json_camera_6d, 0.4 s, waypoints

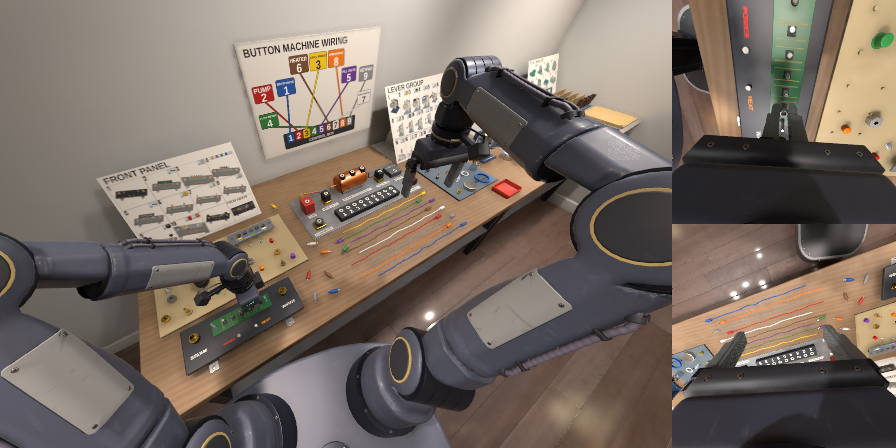R 222 -91 541, 0 66 75, -95 23 -20, 110. L -234 224 648, 0 66 75, -53 -64 56, 11. Base. Camera 704, 0 -66 -75
{"right": {"position": [0.222, -0.091, 0.541], "rotation": [0.309, 0.717, -0.625, -0.951, 0.232, -0.204], "gripper": 0.110}, "left": {"position": [-0.234, 0.224, 0.648], "rotation": [-0.848, 0.401, -0.346, -0.530, -0.638, 0.558], "gripper": 0.011}, "base": [0.000, 0.000, 0.000]}

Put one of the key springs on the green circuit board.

{"right": {"position": [0.222, -0.091, 0.541], "rotation": [0.309, 0.717, -0.625, -0.951, 0.233, -0.203], "gripper": 0.110}, "left": {"position": [-0.234, 0.232, 0.656], "rotation": [-0.853, 0.395, -0.342, -0.522, -0.642, 0.561], "gripper": 0.021}, "base": [0.000, 0.000, -0.001]}
